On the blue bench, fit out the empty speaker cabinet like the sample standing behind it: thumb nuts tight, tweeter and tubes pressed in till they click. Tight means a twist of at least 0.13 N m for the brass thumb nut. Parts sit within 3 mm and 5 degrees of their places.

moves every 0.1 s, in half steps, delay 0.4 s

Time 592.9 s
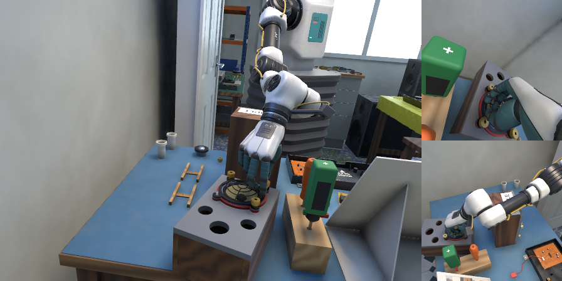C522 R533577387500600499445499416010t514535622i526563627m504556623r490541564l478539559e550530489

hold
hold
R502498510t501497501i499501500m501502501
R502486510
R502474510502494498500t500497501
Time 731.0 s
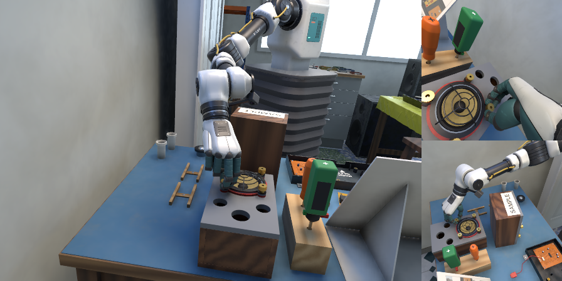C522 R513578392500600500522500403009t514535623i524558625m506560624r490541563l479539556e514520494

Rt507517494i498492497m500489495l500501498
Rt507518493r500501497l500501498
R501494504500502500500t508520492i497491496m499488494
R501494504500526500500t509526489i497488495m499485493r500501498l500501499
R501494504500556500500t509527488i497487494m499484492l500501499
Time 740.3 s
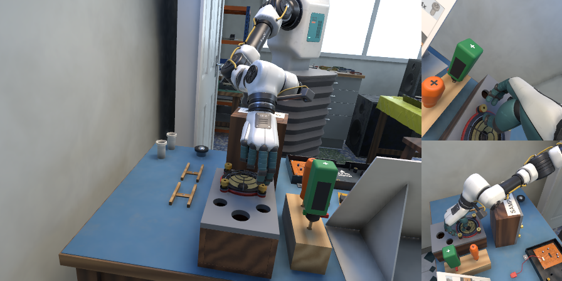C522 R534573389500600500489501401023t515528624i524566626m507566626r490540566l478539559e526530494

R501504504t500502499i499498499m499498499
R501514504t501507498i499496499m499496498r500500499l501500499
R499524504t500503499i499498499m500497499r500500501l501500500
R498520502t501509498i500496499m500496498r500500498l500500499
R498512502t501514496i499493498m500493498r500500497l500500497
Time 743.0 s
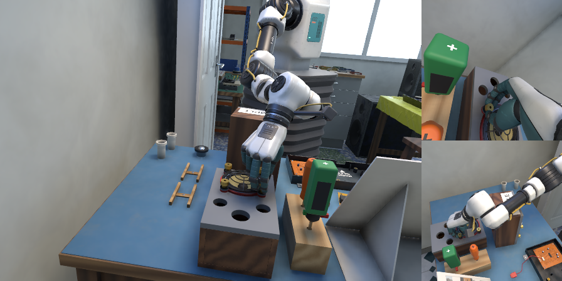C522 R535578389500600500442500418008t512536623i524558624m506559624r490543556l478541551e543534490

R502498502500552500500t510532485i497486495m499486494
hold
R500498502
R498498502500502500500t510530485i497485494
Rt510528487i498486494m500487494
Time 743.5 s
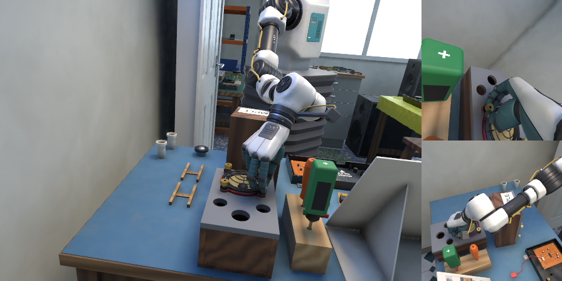C522 R535578388500600500429500430007t513536623i524558624m506558624r490543556l478541551e548533487

Rt510527488i498487495m501488495
Rt505514495i499493497m501494497
Rt499500500i499500500m500501500
Rt499498500i499503500m499502500
R500498502500498500500t499497499i500504500m499504500
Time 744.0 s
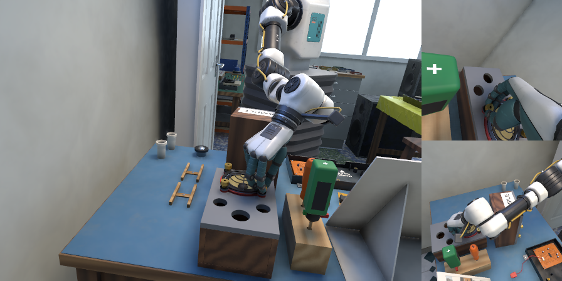C522 R535578388500600500421500438007t513536623i523558625m505558624r490543556l478541551e551531485

Rt500498499i499504500
hold
R501496504500476500500i499500500m499500500
R499496504500436500500i500499500m500499500
R497496505500400500500t501499501i501500500m501500500r500499502l500499502
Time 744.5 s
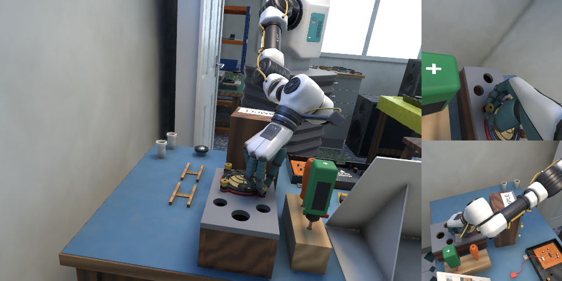C522 R535578388500600500422500438013t513533623i524561625m505561624r490543556l478541551e551531485

R497494505498386498500m501501501r500500504l500498505
R499492504498406498500t501499501
R501492504498446500500t501499501i500501501m500501501r500500504
R502494502r500498504l501500503
Rl501500502
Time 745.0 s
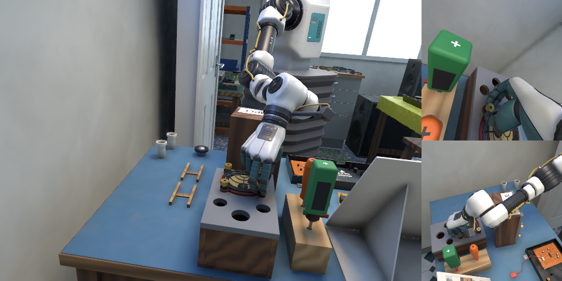C522 R534579388500600501456501410016t513531623i523562625m505562624r490543557l478541552e541534490

Rm501501500r500498503l501500502
Rt500504500i500494500m501495500r500499503l501500502
hold
R499500504t500504500m500495500
R501498504500502500500t500501500m500499499
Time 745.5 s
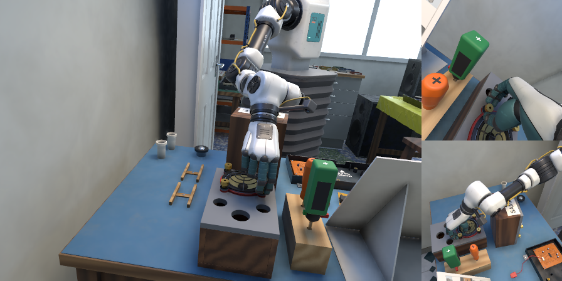C522 R534578388499600500487500401018t515530624i524563626m505563625r490541563l478539557e531532494

Rt501509498i499494498m500495498r500500499l500500499
R501498504500502500500t500503500i500499500m500499500r499500500l500500501
R501496504500506500500t501506498i499495498m500496499r500500499l500500499
R503496504500528500500t501513495i498492497m499494497r500500497l500500498
R503496504500552500500i498491497m500493497l501500497
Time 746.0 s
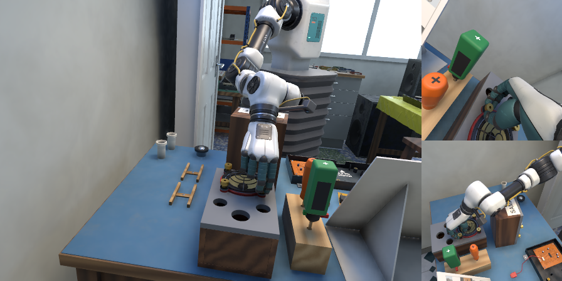C522 R534578389500600500487500401010t515534624i524558626m506558625r490540566l479539559e530533494

R502496502500568500500t501508498i499493498m500495498r500500497
R502496502500568500500t503510497i499493498m500494498r500500497l501501498
R503496504500544500500t504513496i498492497m499492496l501500498
R501496504500520500500t506514496i498494498m499492497r500500497l500500498
Rt507512497r500500497l500500498
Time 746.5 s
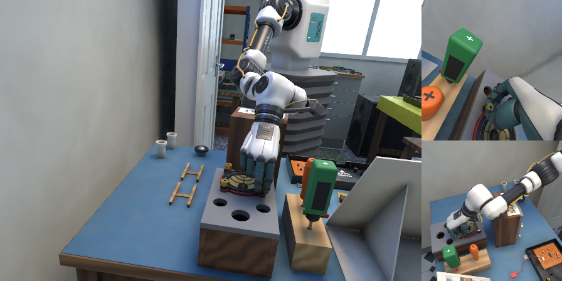C522 R534578389500600500465500406006t513536623i524557625m506558625r490540563l479539557e534534493

Rt507511497i498495498m500493497l500500498
Rt507510497r500501498l500501498
R501496504500518502500t507507499i498496499m500494498
R501496504500550500500t506506499r500502499l500501499
R503496504500560500500
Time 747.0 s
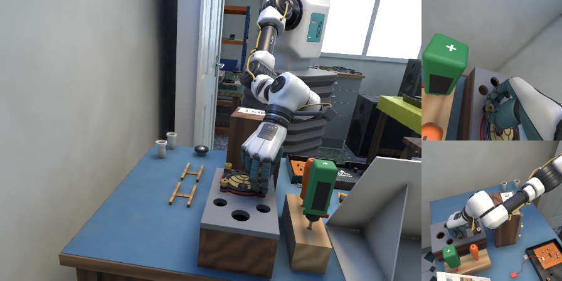C522 R535578388501600500442501418008t512535624i525556626m506559626r490540559l479540554e543534490

R503496504500538500500t505506499m500495498r499501500
Rt505505499i499496499r499500502l500500501
Rt505504499m500496498r500500503l500499502
Rt504504499l501499503
Rt503503499i499497499m500498499r500500502l500500502
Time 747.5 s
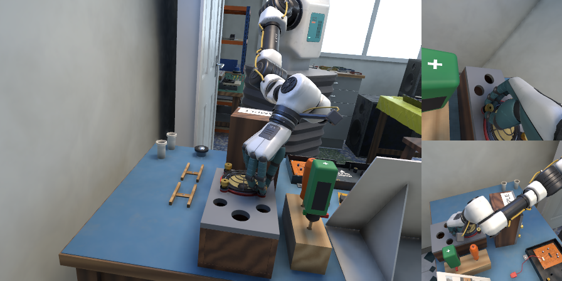C522 R534578388500600500422500437010t512533625i524558626m506559626r490542557l478541552e550532486

Rt501501500i500499500m500499500r500500499l500501499
Rt500499500i500501500m500501500l500500498
Rt500497500i500503500m500503500l500500498
R501498504500498500500t500495500i500505500m500504500l500500499
Rt501496500i500507499m500505499r500500502l500500502
R501496504498490500500t502499500i499505499r500498503l500500503
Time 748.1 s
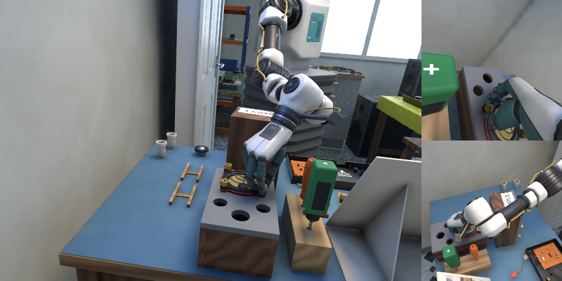C522 R534578388500600500421500439011t513533625i524558627m507559626r490542560l478540555e551531485

R499494504498456500500i499502499m500501499r500499505l501499505
R497496505500416500500i499499500r500499505l501499504
R495494505500390500500r500501503l501499503
R497494505500392500500i500499500m500499500r500500502
R499492504498424500500l500500501
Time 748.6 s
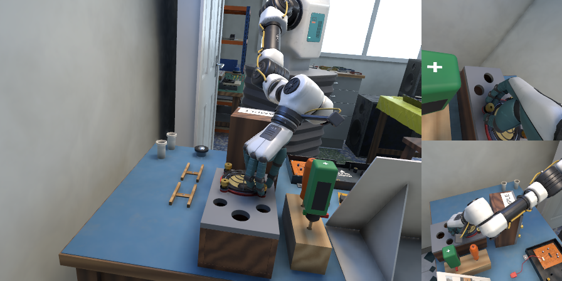C522 R535578388500600500422500437022t513528625i524565626m507565625r490541561l478540554e551532486

Rl500500501
Rt498500500
hold
R500498502
hold
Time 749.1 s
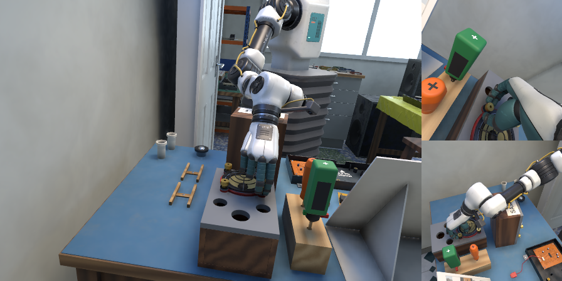C522 R534578389500600500483500401020t517529625i523564626m507564625r490540566l479539559e531533494

hold
Rt499505500i500494500m500495500
hold
Rt499505500i500494500m500495500
Rt499505499i500497499m500498499
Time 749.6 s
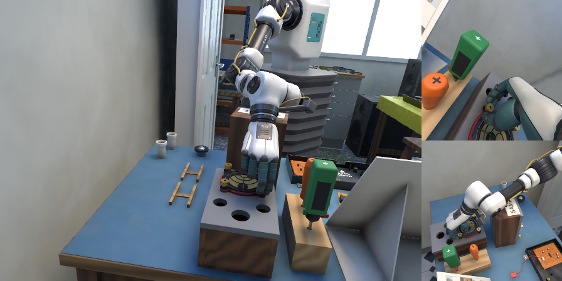C522 R534578389500600500487500401019t516530625i524564626m507564625r490540566l478539559e530533494

R501498504500502500500t500514495i499493497m499494497r500501498l501500498
R501498504500506500500t502521492i498489496m499490496r500500497
R503496504500528500500t502520492m499491496l501500497
R502496502500552500500t502521492i497488496m500491496r500500497
R502496502500568500500t502520492r500500497l501500497
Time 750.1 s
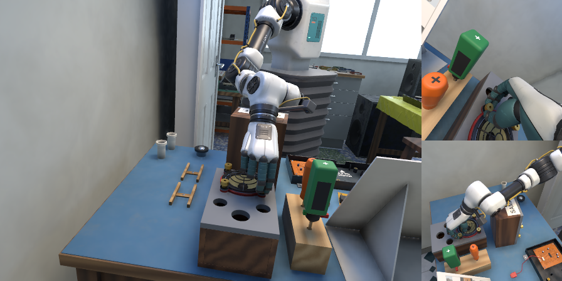C522 R534578389500600500487500401010t515535625i524559626m507559625r490540566l479539559e530533494

R502496502500566500500t503519493
R500496502500544502500t504517494i498491497m499492497r500500497l500500498
R500496502500520502500t506516495m499492497l500500498
Rt508515495i499493497r500501497l500500498
Rt508513496i499494498m500492497l500501498
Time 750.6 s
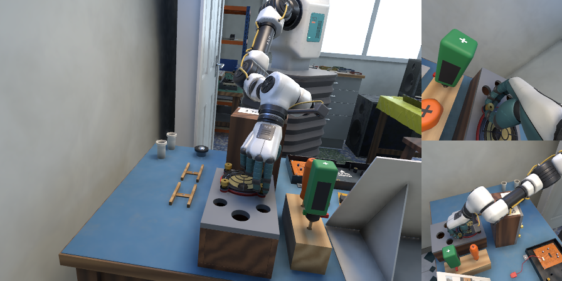C522 R535578389501600500454500411007t513536624i524558625m506559625r491540561l480539555e537534492

R499496504t509512496i499495498m500493497
R499496504500518500500r499501499l500501499
R500496502500550500500t508511496m500494497r499501499l500501499
R500496502500560500500
R503496504500538500500t508514496i498494498m500493498r500501499l500501499
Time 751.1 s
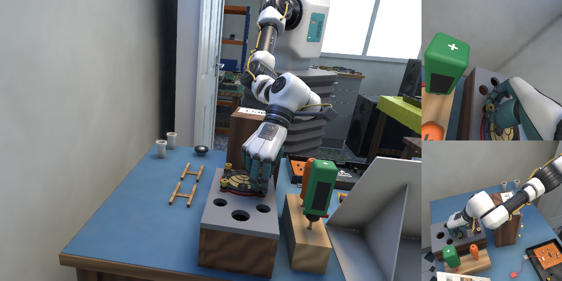C522 R535578388500600500442500418008t512536624i524557625m506559625r491541558l479540552e543534490

R501496504500514500500t509519494i497492497m499490496r500502499
Rt510522492i497491497m499488495
Rt510521492
Rt507515495i498493497m500492496
Rt503505499i499498499m500497499
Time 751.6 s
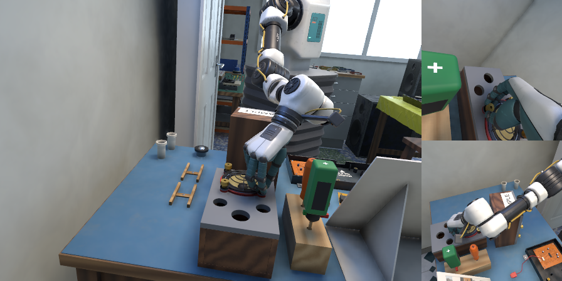C522 R535578388500600500421500438008t512535624i524557625m507560625r490542556l478541551e551531486

R499496504t500499500i500501500m500501500r500499500
R499496504500498500500t500497500i500503500m500503500
Rt501495500i500505500m500505500
Rm500504500
R501494504498492500500m500501500
R501494504498456500500i500502500r500499502l500499501
R499496504500416500500t501500500m500499500r500497503l501497503
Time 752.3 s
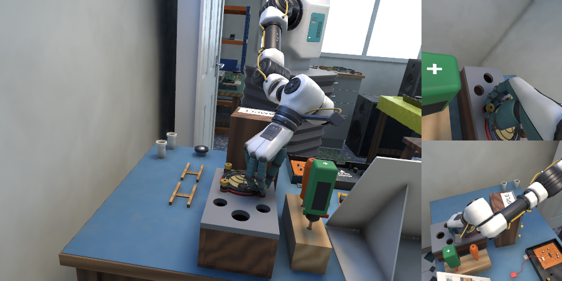C522 R535578388500600500421500438011t512534624i524558625m506561625r490543556l478542551e551531485

R497496505500390500500t502500500r500499506l500498505
R499494504500390500500r500499504
R501492504498424498500r500500505l500500505
R502494502498464498500r500500505l501500504
hold
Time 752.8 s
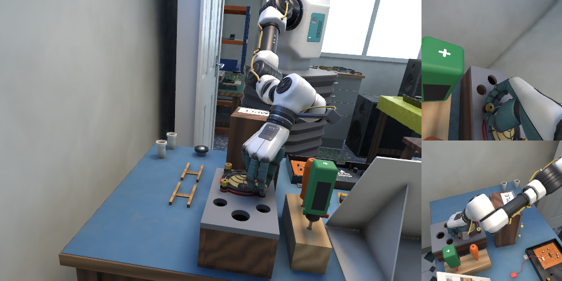C522 R534579389500600501439500421019t513530624i524563625m506564625r490541558l478540552e544534490

hold
hold
hold
R499496504
R496498503
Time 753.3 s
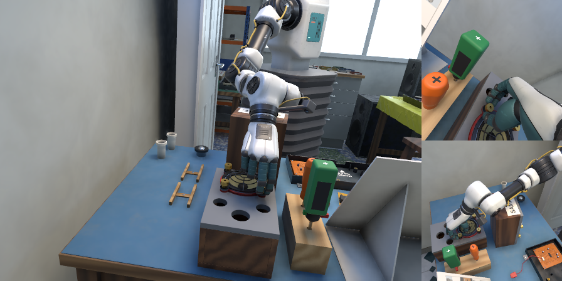C522 R534578388500600500487500401018t516530624i524564625m506564625r490540565l478539559e530533494

hold
hold
hold
R501498504t498503500i500496500m500495500
R503498506500502500500
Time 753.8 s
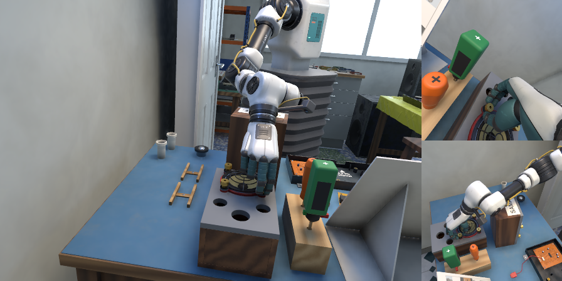C522 R534578388500600500487500401018t517531624i524564625m506564625r490540566l479539559e530532494

Ri500496500m500495500
Rt499503500i499496500m500497500
Rt500503499i499498499m500498499
R503500504500506500500t501511497i498493498m500494497r500500498l500500498
R505500503500528500500t500502499i499497499m500498499r499500500l501500500
R505498503500552500500t501508497i499493498m500495498r500500498l500500499
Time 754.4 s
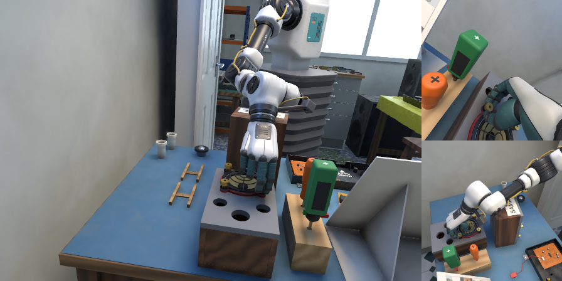C522 R534578389500600500486500401011t515534624i524561626m506559626r490540566l479539559e530532494

R507496503500568500500t502516494i498489497m500493497r500500497l500501498
R507496503500568500500t504520493i498488496m499491496l501500497
R504496501500546500500r500500497l501501497
Rt509519493m499491496r500500497l501501498
Ri498489496m500491496l500500498
R502496502500502500500t510515495i498490497m500494498r500500497l500500498
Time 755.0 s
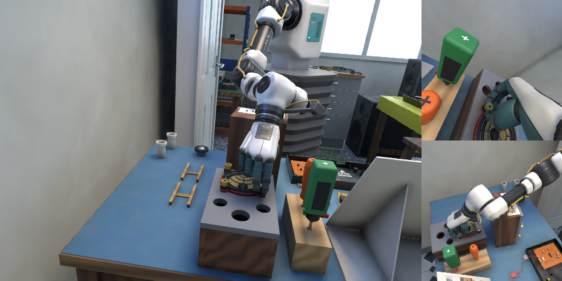C522 R534578389500600500460500408007t513536623i524559625m506556624r490540564l479539558e536534493

Rt510514495m500495498l500500498
Rt509510497i497492497r500501497l500501498
Rt505505498i498495498m500501500r500500499l500500499
Rt500501500i500499500m500502501r500500501l500500501
Rt500498500i500501500m500504501
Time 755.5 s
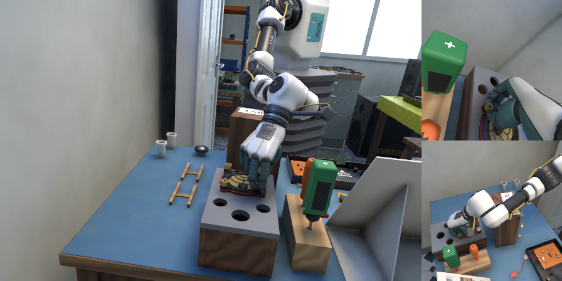C522 R534579389500600500442500418000t511540622i525557625m505552623r490540560l479540554e542534490

Rt500496500i501504500m500506501r500500502
Rt502493500i500506499m500511501r500500502l500500502
Rt503494501m501510502r500500504l501499504
Rt503495502i499502500m501508502r500500505
R502496502t503497501l500499504
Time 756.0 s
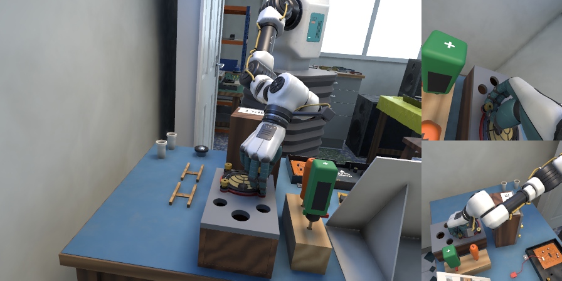C522 R534579389500600500442500419001t510538623i525559626m505551622r490540559l479540553e542534490

Rt502498501m501502501l500500502
Ri499499500r499500502l500500502
hold
Rm500501500
hold
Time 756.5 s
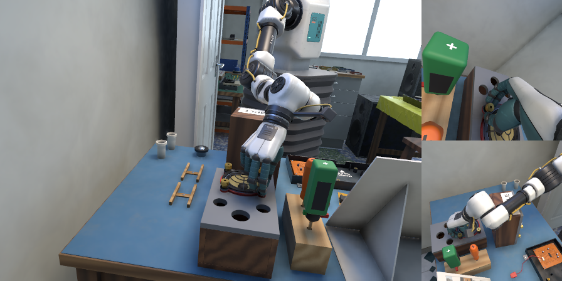C522 R535579388500600500442500419018t514531624i525565625m506563625r491540564l479539558e543534490

R500496502500494500500
R500496502500472500500
R499496504500448500500
R497494505500430500500
R499494504498430500500
R501494504498454500500
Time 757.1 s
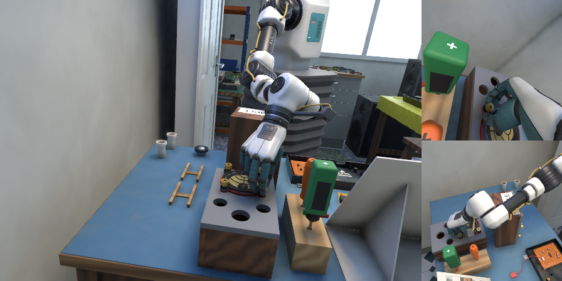C522 R534579389500600500444500417020t515529624i524564625m506564625r490540566l479539560e542534490

R501496504
R500496502500496500500
R500498502
hold
hold
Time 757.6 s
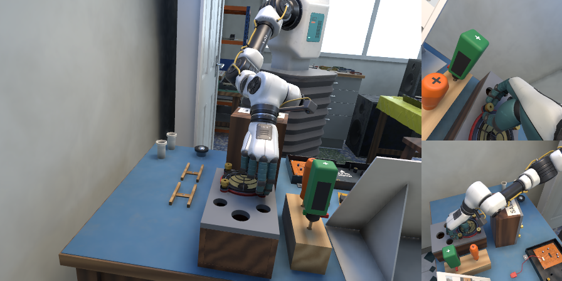C522 R534578389500600500486500401019t517530624i524564625m506564625r490540566l479539560e531533494

Rt499504500i500495500m500495500
hold
R501498504500502500500t498504500i500495500m500495500
Rt499503499m500498499
R501498504t500512496i499493497m500494497r500500498l500500498
R501498504500506500500t500504499i499496499m500498499r500500499l501500500
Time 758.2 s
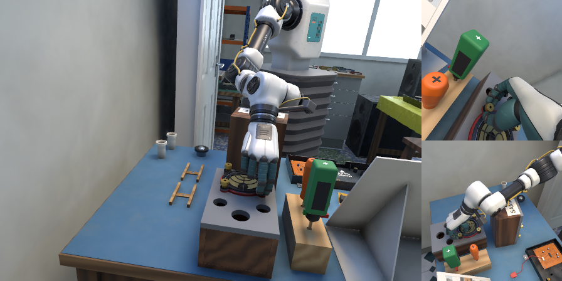C522 R534578389500600500487500401018t517531624i524563626m506564625r490540566l479539560e530533494

R503498504500528500500t501510497i499493498m499495498r500500498l500500498
R505496503500552500500t502518494i498489497m499491497r500500497l501500497
R505498503500566500500t503521492i497487495m499490496
R504496501500566500500i497486495r500500497
R502496502500546500500r500500497l501501498
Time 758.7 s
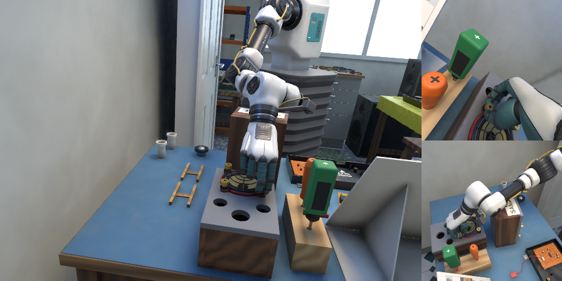C522 R534578389500600500485500401008t515536624i524560625m507558624r490540565l479539559e530533494

Rt507516494i498488496m500495498l500500498
Rt509514495i498490497r500501497l500500498
Rt510512496i497491497m500496498r500501497l500500498
Rt509508497i498493497m500498499l500501498
Rt504504499i499496499r500500499l500500499
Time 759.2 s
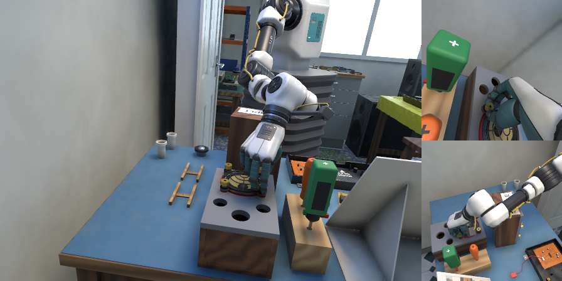C522 R534579389500600500444500417003t510539623i524558625m505555624r490540561l479539555e542534491

Rt499501500i500499500m500501500r500499502l500500501
Rt500499500i500501500m500502500
Rt499496500i500504500m500505501
Rt502494500i500506499m500508501r500500502l500500502
Rt504492501i499506500m501509502r500500503
